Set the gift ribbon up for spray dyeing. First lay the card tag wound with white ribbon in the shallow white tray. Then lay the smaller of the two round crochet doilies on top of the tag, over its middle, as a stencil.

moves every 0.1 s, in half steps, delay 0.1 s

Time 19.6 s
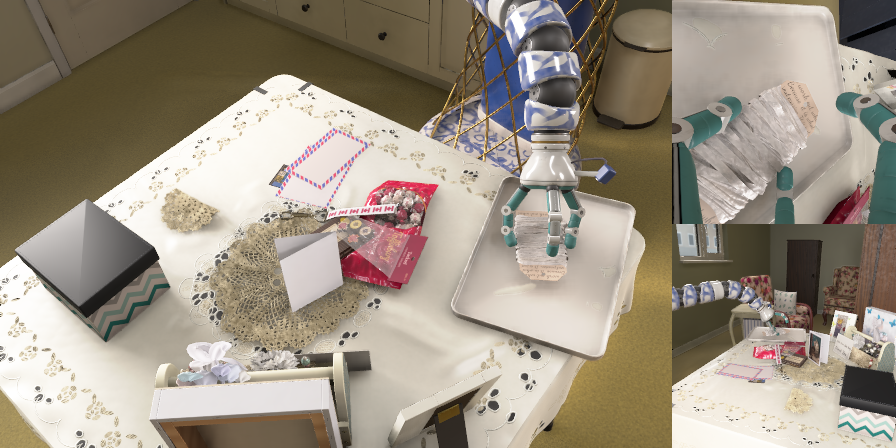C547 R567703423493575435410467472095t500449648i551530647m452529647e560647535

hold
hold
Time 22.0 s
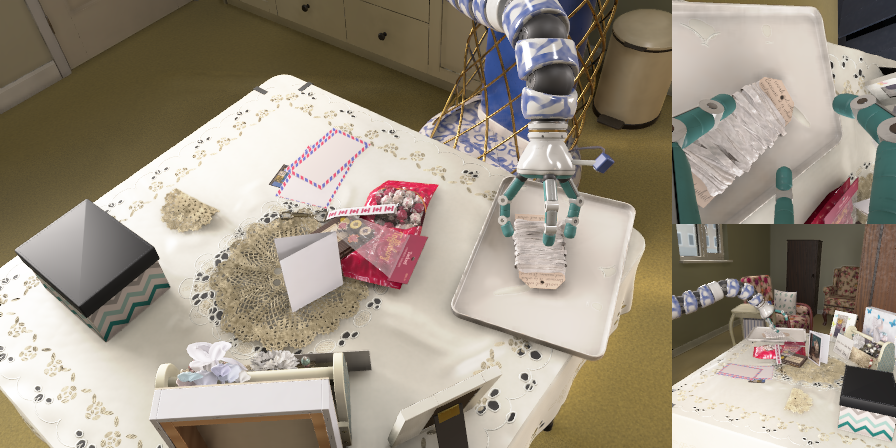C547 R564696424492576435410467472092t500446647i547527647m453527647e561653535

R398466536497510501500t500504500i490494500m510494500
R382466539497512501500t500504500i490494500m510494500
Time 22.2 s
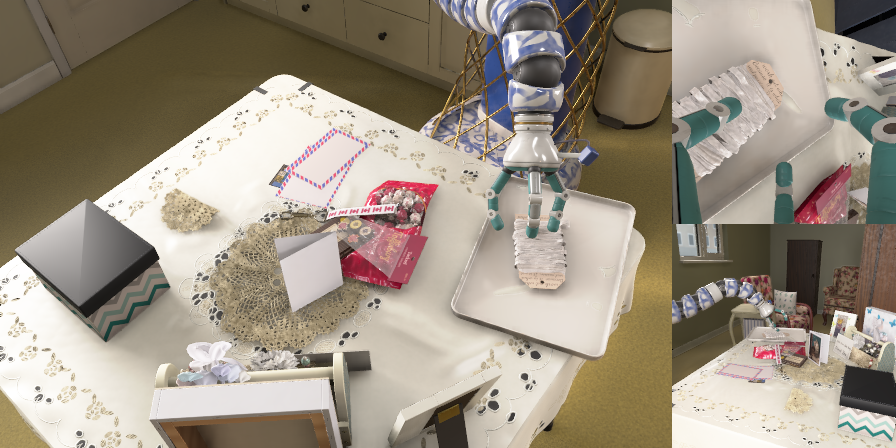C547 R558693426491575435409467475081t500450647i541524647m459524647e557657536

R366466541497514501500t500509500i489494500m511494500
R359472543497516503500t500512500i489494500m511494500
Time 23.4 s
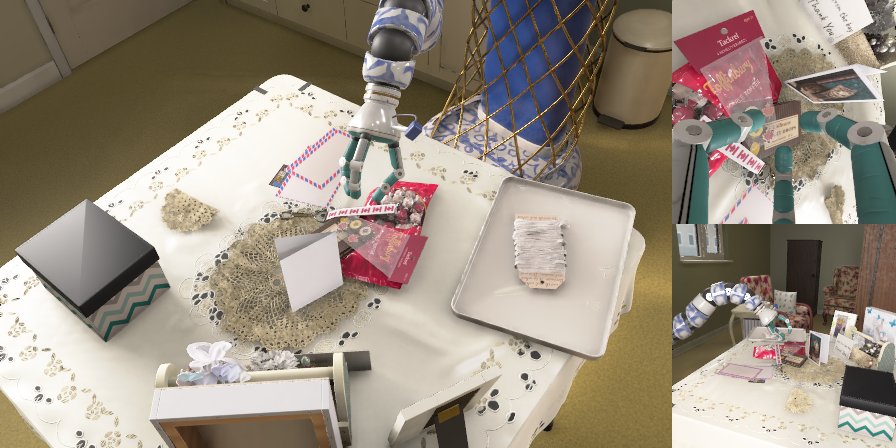C547 R489686443471571436407464502038t500471646i522513646m477513646e524670544

R351504531497518503500
R351508531497518503500
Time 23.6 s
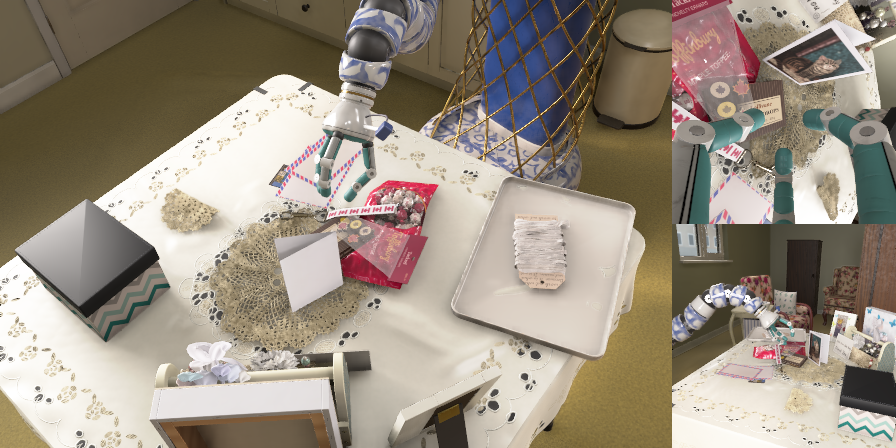C547 R477686446468570437407464507041t500471647i524514646m475514646e517671545

R351512529495518502500
R349516530495518502500
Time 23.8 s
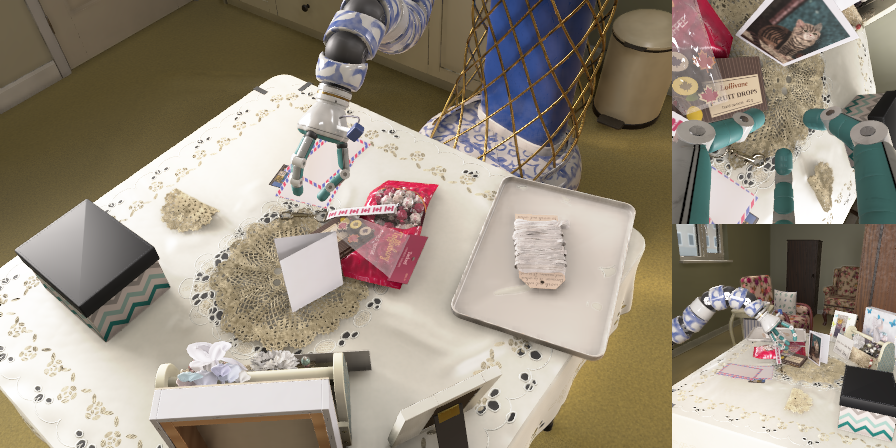C547 R465687448464569437408463512041t500471647i525514646m475514646e511671546

R352524527495518502500
R354530523497516503500
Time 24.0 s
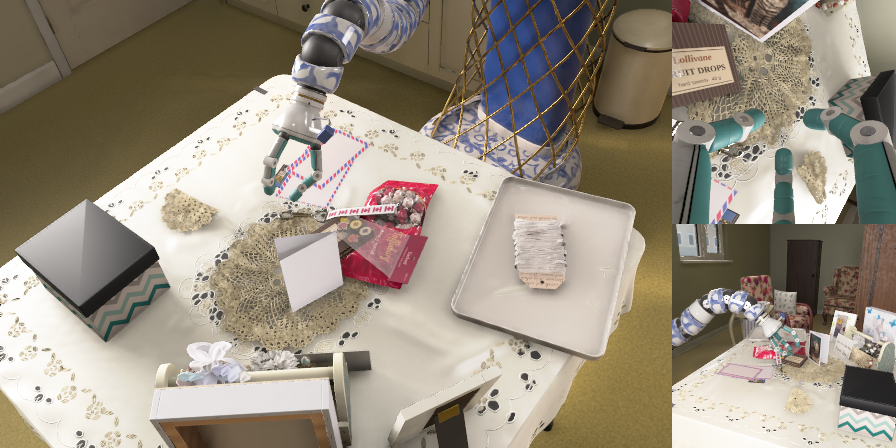C547 R453688450461569438409463517041t500471647i525514646m475514646e504671548

R354538523497516503500
R356544522497516501500
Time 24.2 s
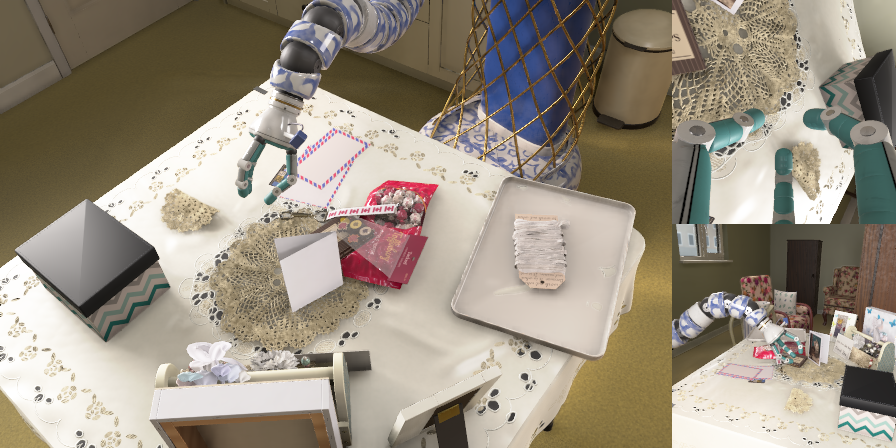C547 R441691452458568440410463521041t500471647i525514646m475514646e498671549

R365554517496516500500
R375562515497514501500
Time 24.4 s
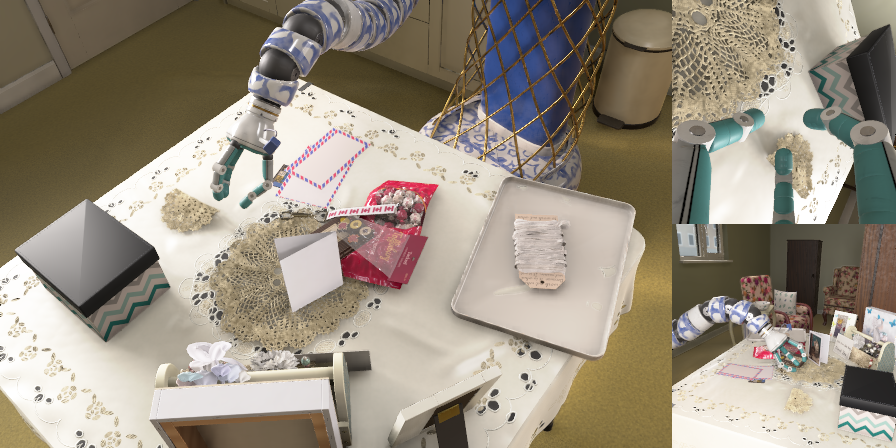C547 R430694454455567441411462525041t500471647i525514646m475514646e492671550

R396564511497512501500
R420554505497508503500
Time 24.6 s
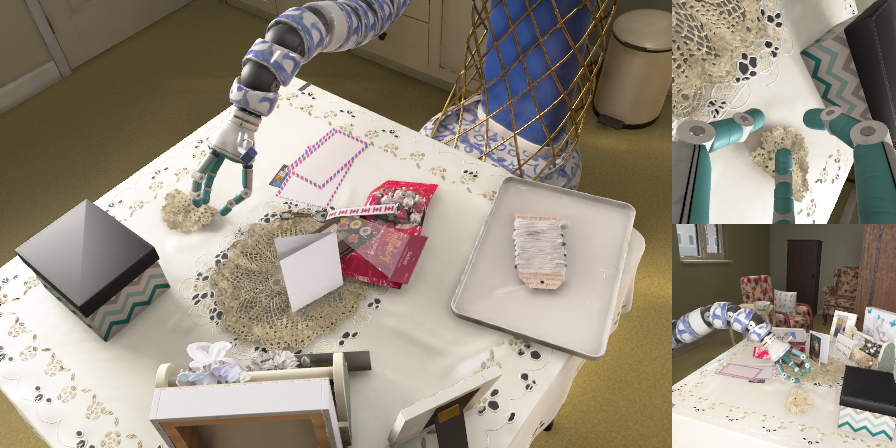C547 R420699455453567443412463529041t500471647i525514646m475514646e486670551

R448542504497506501500
hold
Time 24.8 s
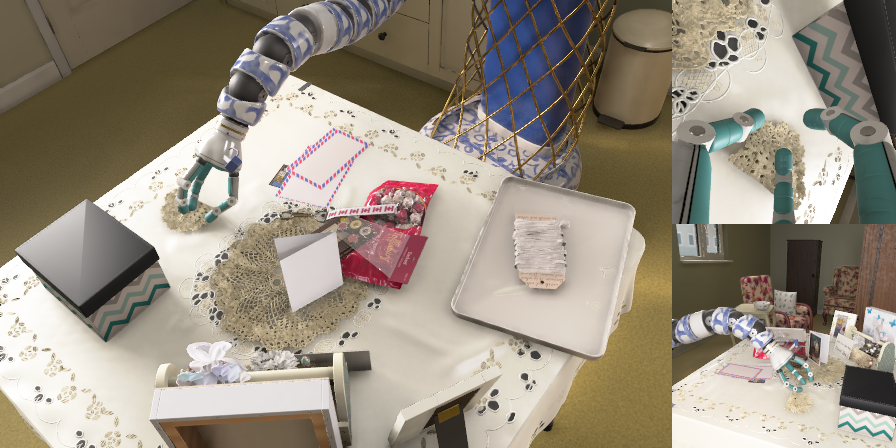C547 R413703455451566443413462531041t500471647i525514646m475514646e482669551

hold
hold
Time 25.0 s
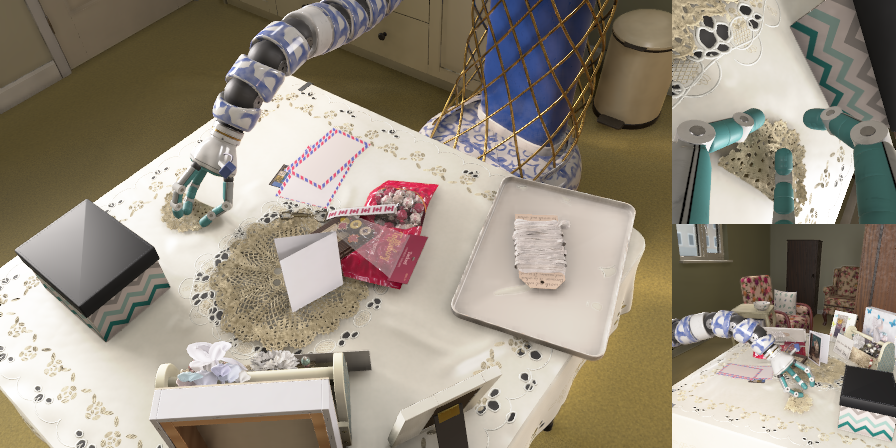C547 R411705455451566443413463532041t500471647i525514646m475514646e481668551

hold
hold
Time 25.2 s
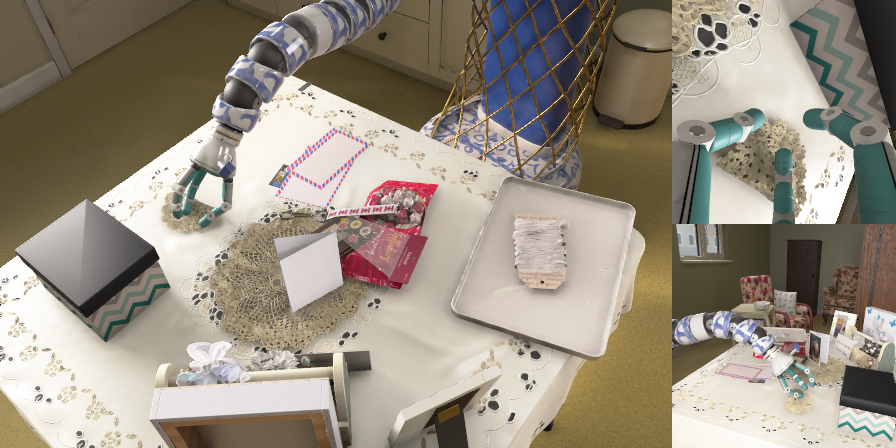C547 R411706455450566443413463532041t500471647i525514646m475514646e481668551

hold
R502502501
R502506501
R502510501
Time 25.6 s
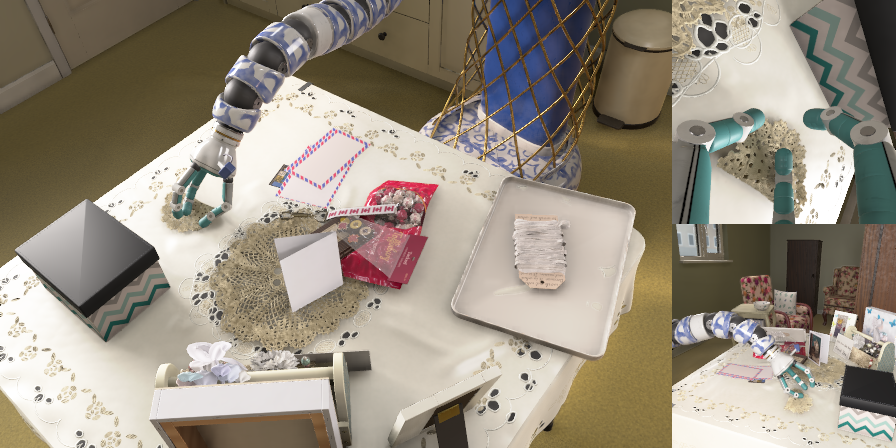C547 R411706455450566443413463532041t500471647i525514646m475514646e481669551

R502512501
R502514501
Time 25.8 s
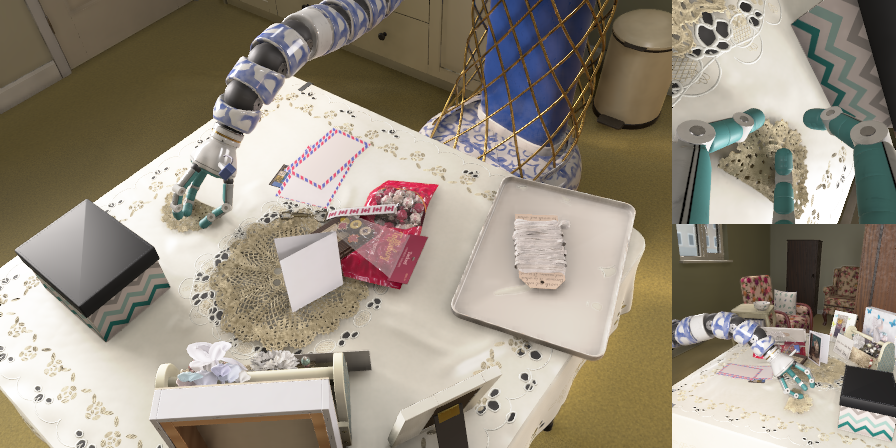C547 R411707455450566443413463532041t500471647i525514646m475514646e481669551

R502514501
R502514501
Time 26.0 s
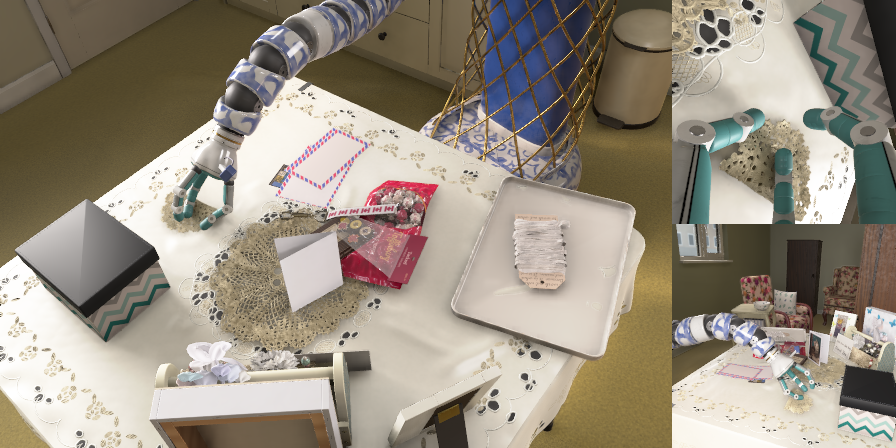C547 R411708455450566443413463532041t500471647i525514646m475514646e481670551

R502514501
R502514501
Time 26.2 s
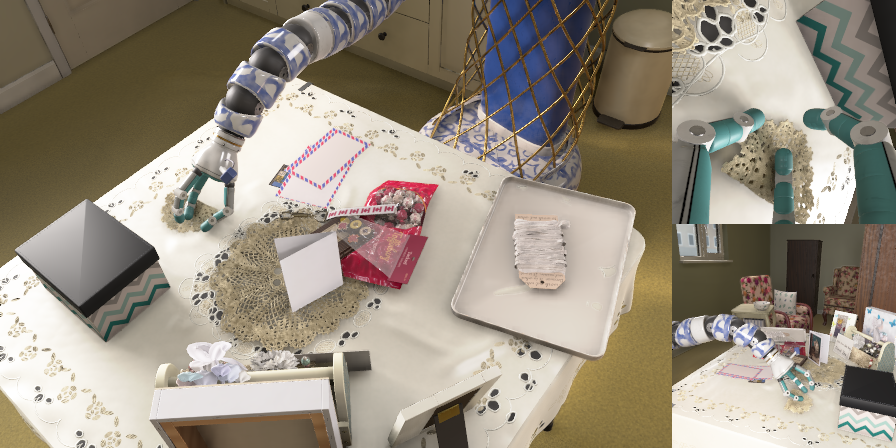C547 R411709455450566443413462532041t500471647i525514646m475514646e481671551

R502498501
R499496502t500498500
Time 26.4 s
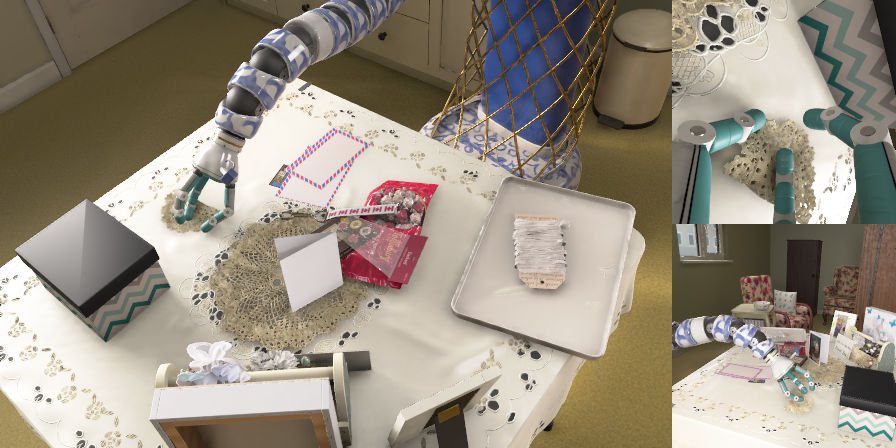C547 R411709455450566443413462532040t500473647i525514646m476515646e481671551

hold
Rt500498500
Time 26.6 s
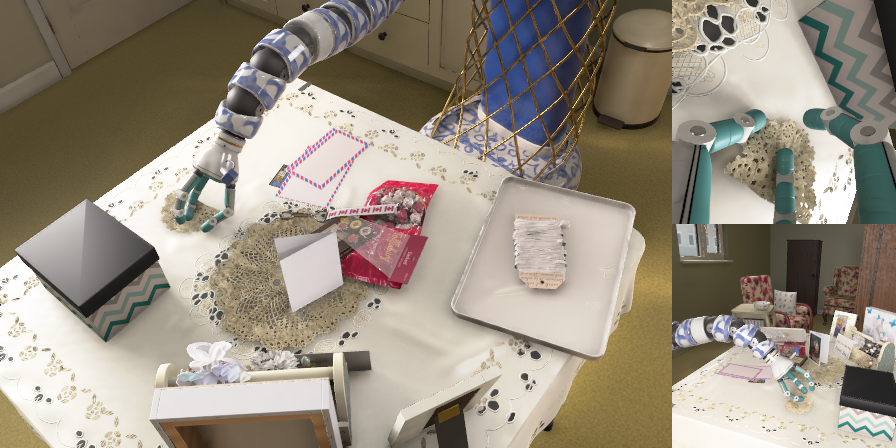C547 R411709455450566443413463532041t500472647i525514646m476515646e481671551

hold
R502498501
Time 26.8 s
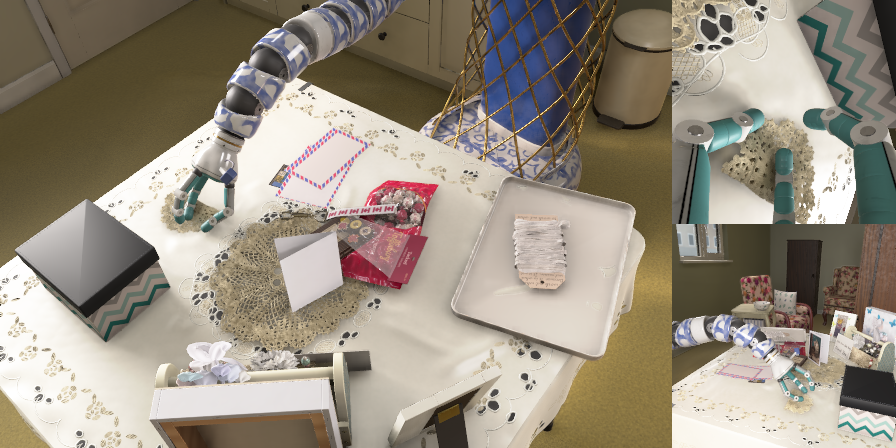C547 R411709455450566443413463532042t500471647i525514646m475514646e481671551

Rt500505500i496498500m503498500
R502502501
R502504501t500505500i496498500m504498500
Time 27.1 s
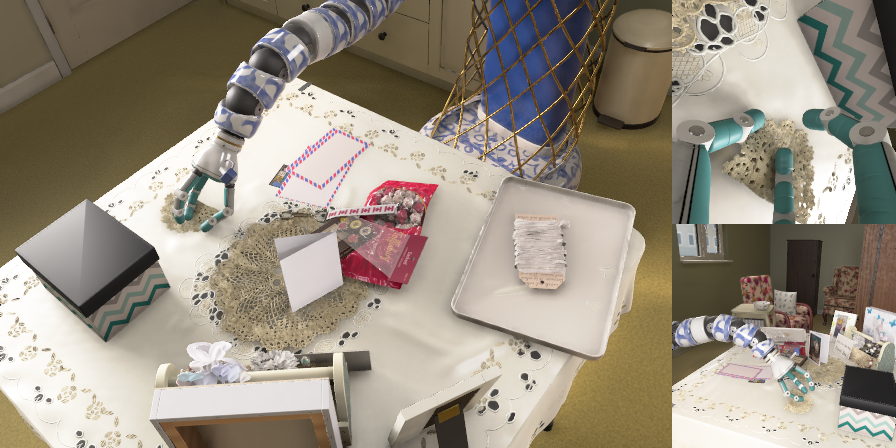C547 R411709455450566443413463532038t500473647i523513647m477514646e481671551

R502506501t500505500i496497500m504498500
Rt500505500i496497500m503498500
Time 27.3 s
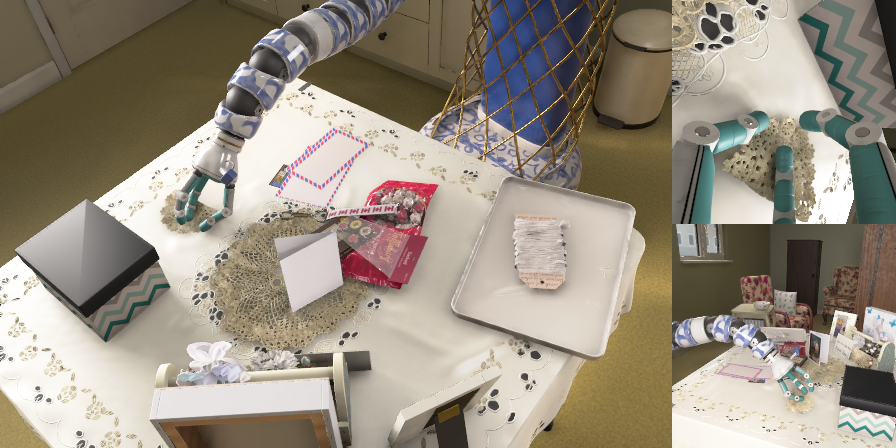C547 R411710455450566443413462532032t500476647i521512647m479513646e481671551

R502504501t500505500i496497500m503497500
R502504501t500505500i496498500m503497500
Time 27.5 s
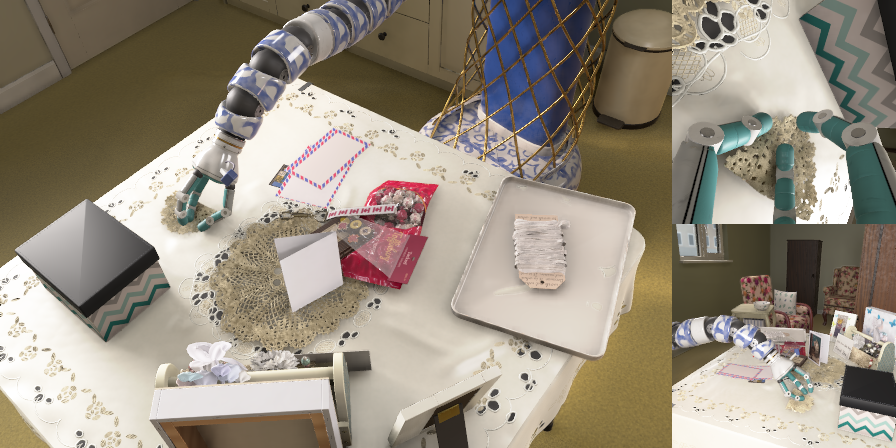C547 R411710455450566443413462532026t500480646i518510647m482512646e481671551

Rt500505500i496498500m503497501
R500504500t500505500i496498500m502497501
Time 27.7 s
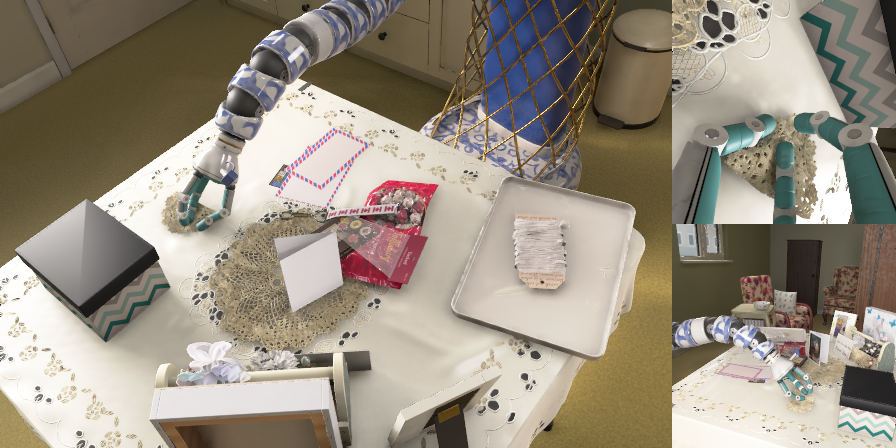C547 R411710455450566443413462532020t500483646i516509647m484510646e481671552

R500504500t500504500i495498500m503497501
Rt500504500i495498500m503497500
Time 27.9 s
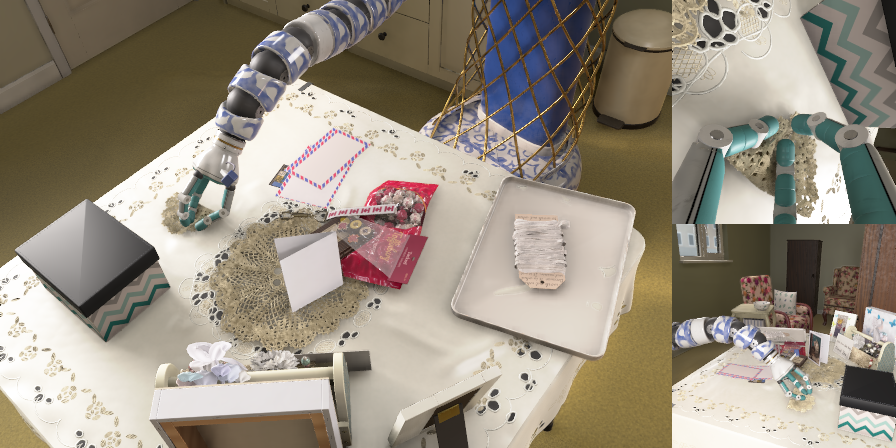C547 R411711455450566443413462532015t500486646i514508647m487509646e481672551

R502504501t500504500i495497500m503496500
R502504501t500504500i495497500m503496500
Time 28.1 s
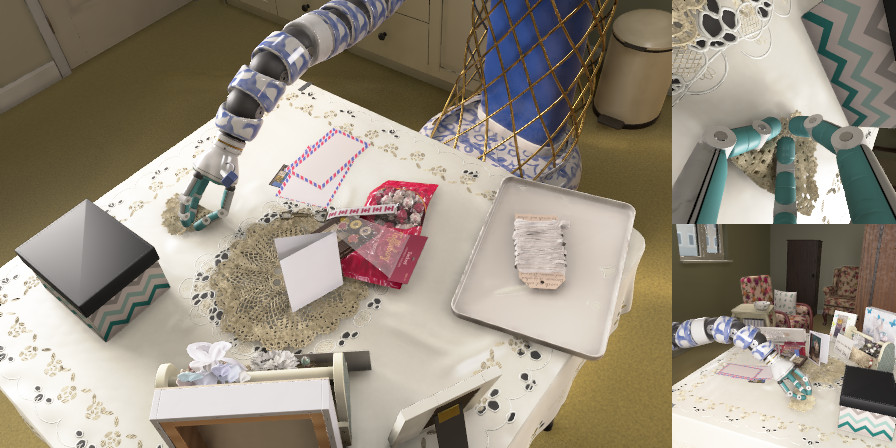C547 R411711455450566443413462532009t500489646i511507647m489508646e481672551

Rt500504500i495497499m503496500
Rt500504500i495497499m503496500
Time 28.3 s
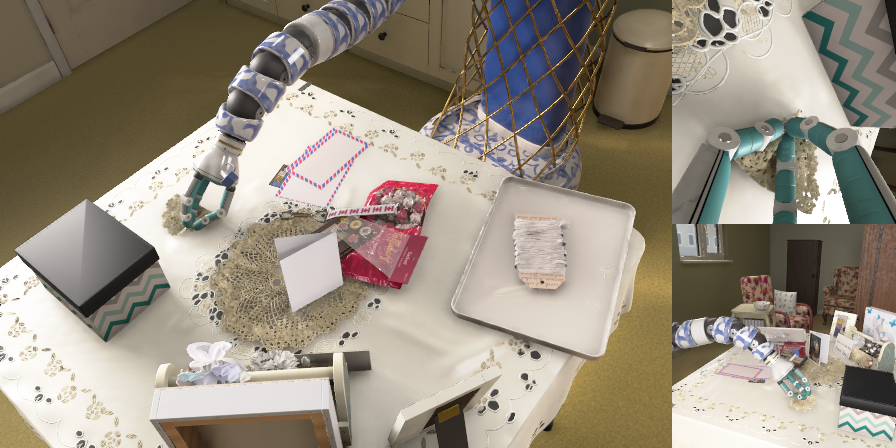C547 R411711455450566443413462532003t500491646i508505647m492507646e481672551

Rt500505500i495497500m503496500
Rt500505500m504495500
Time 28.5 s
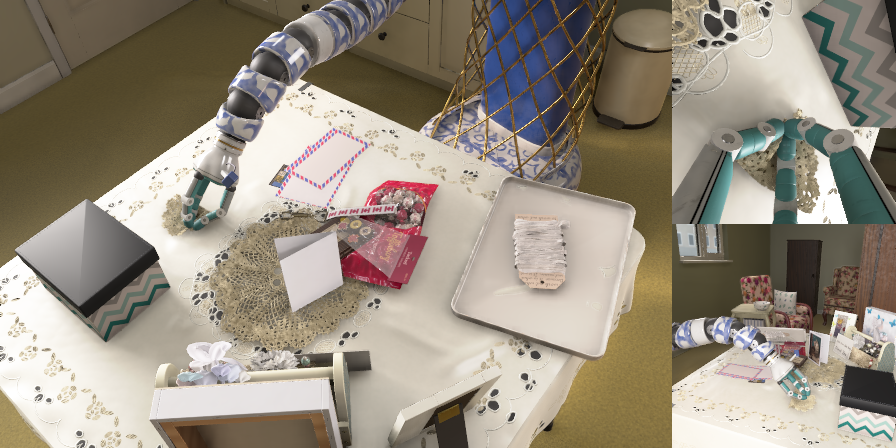C547 R411711455450566443413462532001t500492647i506504647m492507647e481672552

Rt500503499i495497499m501497499
Rt500506497i493495496m507493496
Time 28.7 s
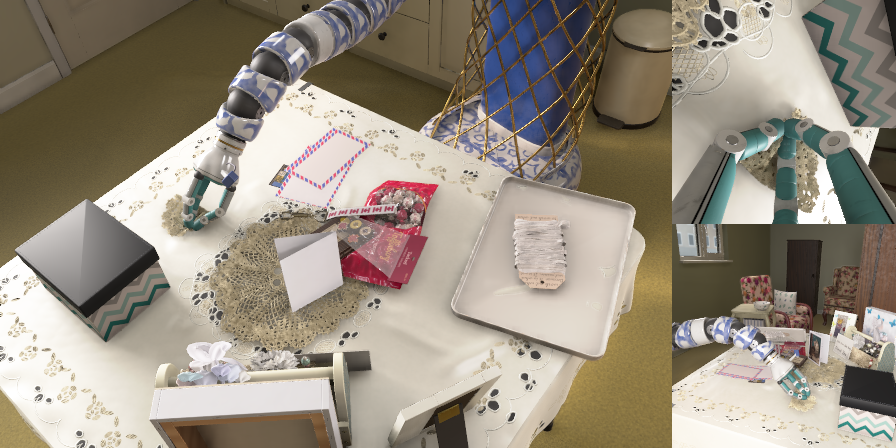C547 R411711455450566443413462532000t500493648i505504648m492508648e481672552

Rt500513493i485491490m515488490
Rt500519489i478487484m522484484
Rt500520488i477486482m523484482
Rm523484483
R500498500
R500486500
R502468501
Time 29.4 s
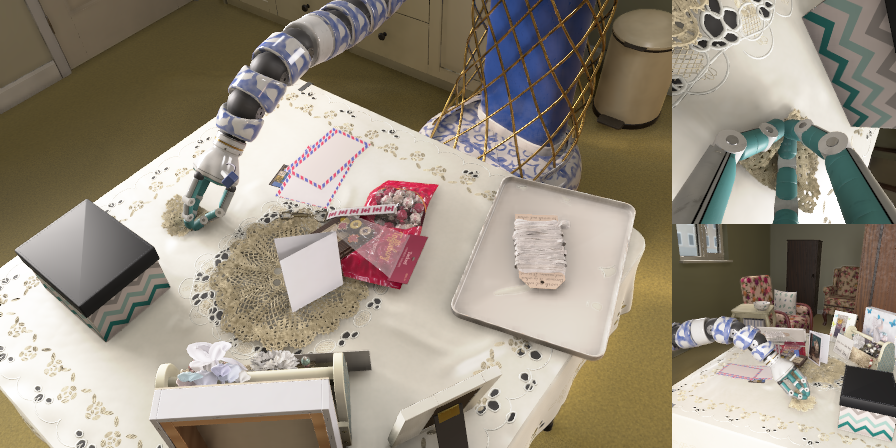C547 R411711455450566443413462532000t500494648i505503648m494508648e481672551

R504442502
R508422501
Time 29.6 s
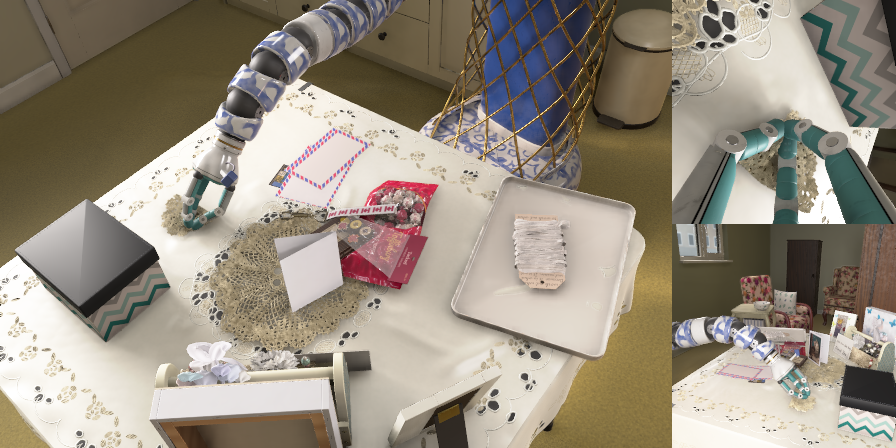C547 R411710455451566443413463532000t500494648i504503648m494508648e481671551

R513404499
R521396496
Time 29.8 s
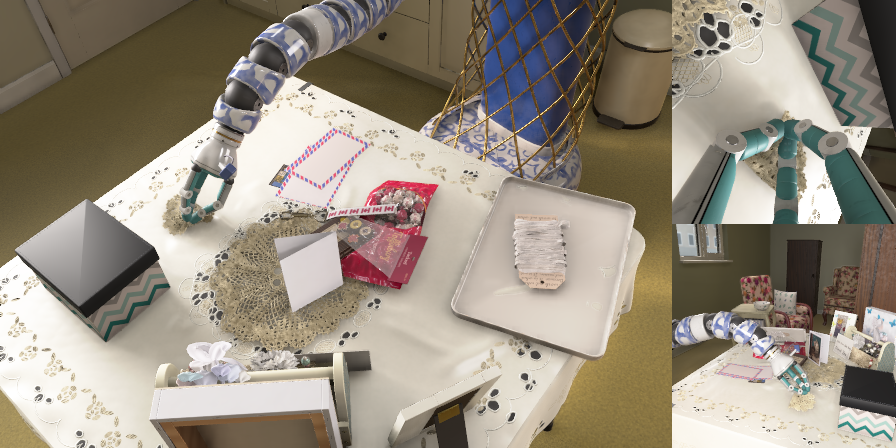C547 R411705455451566444413463532000t500494648i504503648m494508648e481668551

R526402496
R526416496
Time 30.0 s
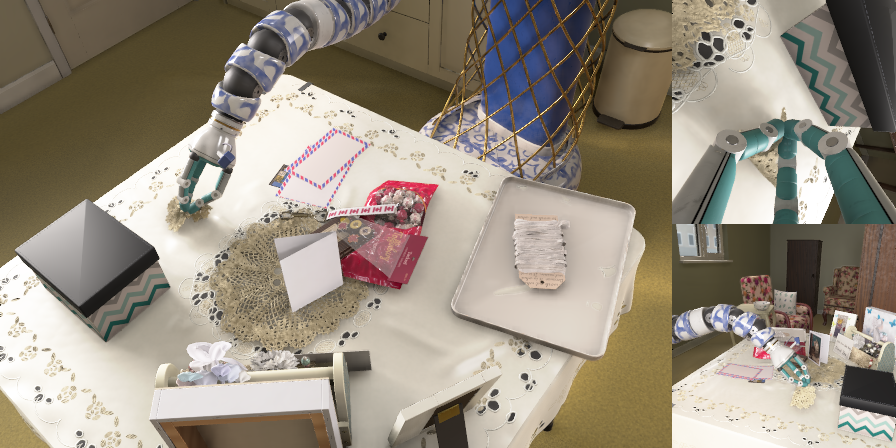C547 R412697455451566443413463532000t500494648i504503648m494508648e482663551

R519444497
hold
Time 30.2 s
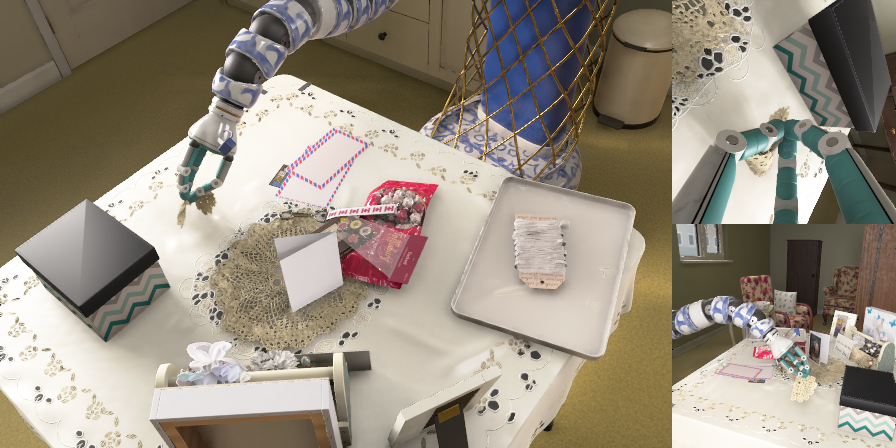C547 R414690455451566443413463532000t500494648i504503648m494508648e483659550

hold
hold
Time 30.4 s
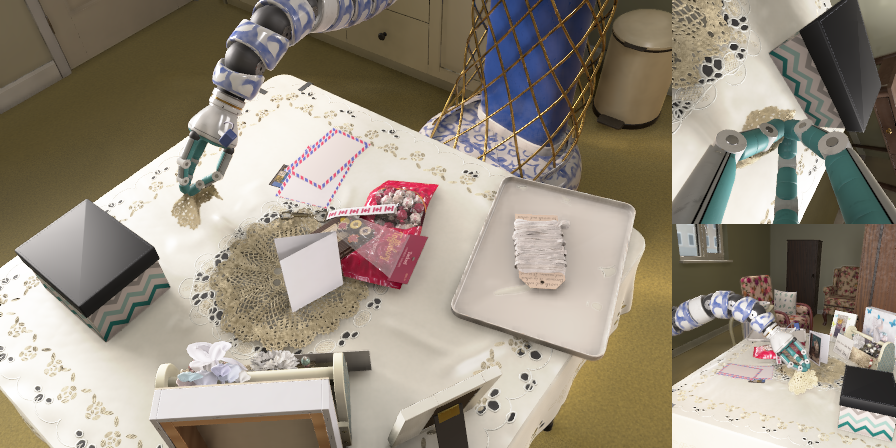C547 R415687454450566443413462532000t500494648i504503648m494508648e484657550

hold
hold
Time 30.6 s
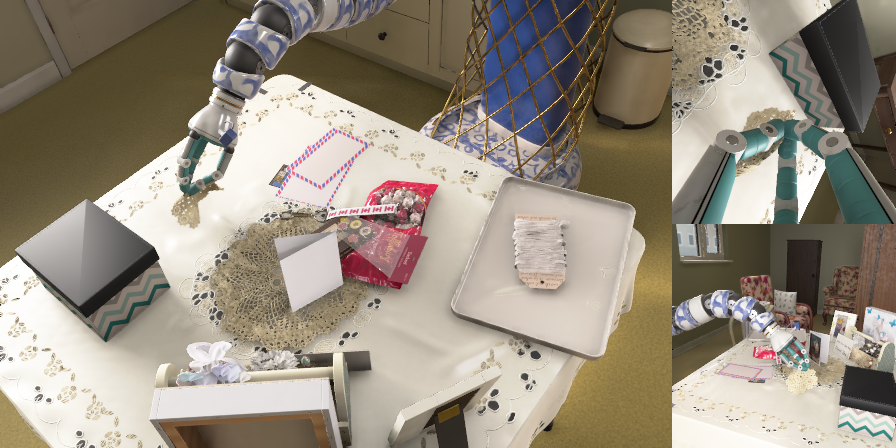C547 R416687454450566443413463532000t500494648i504503648m494508648e484656550

hold
hold
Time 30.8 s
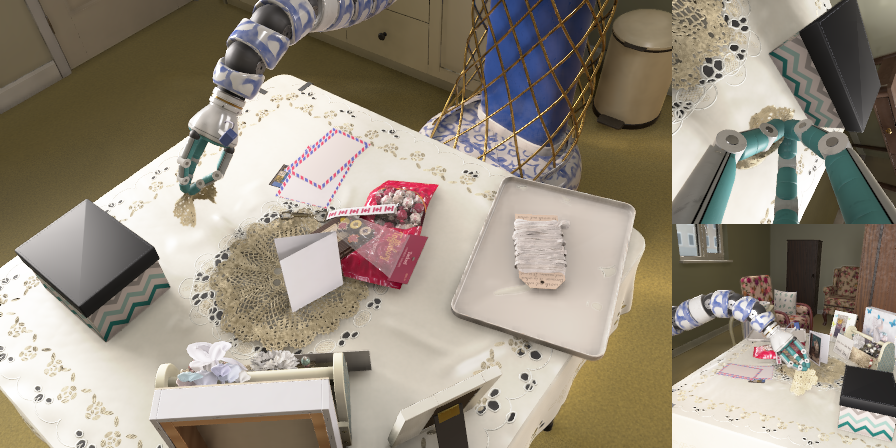C547 R416687454450566443413463532000t500494648i504503648m494508648e484656550

hold
hold
